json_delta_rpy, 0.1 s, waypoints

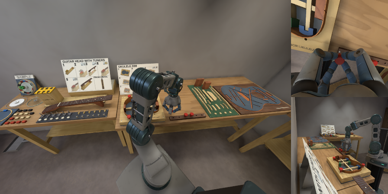R 267 -335 103, -7 -5 -100, -85 -52 8, 23, tips 0 -20 155, 21 0 156, 0 21 156, -21 0 156. Base. Head -37 43. Camera 6 113 693, 58 -44 -68, -61 -80 0

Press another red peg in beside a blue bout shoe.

{"arm": {"position": {"x": 40.0, "y": 51.4, "z": 15.6}, "rotation": {"roll": -2.3, "pitch": 4.1, "yaw": 17.4}, "grip": 0.05, "thumb": {"thumb_x": 0.0, "thumb_y": 25.1, "thumb_z": -15.5}, "index": {"index_x": -39.3, "index_y": 0.0, "index_z": -28.1}, "middle": {"middle_x": 0.0, "middle_y": -39.4, "middle_z": -28.5}, "ring": {"ring_x": 39.3, "ring_y": 0.0, "ring_z": -29.1}}, "head": {"pan": -0.3, "tilt": 0.0}}
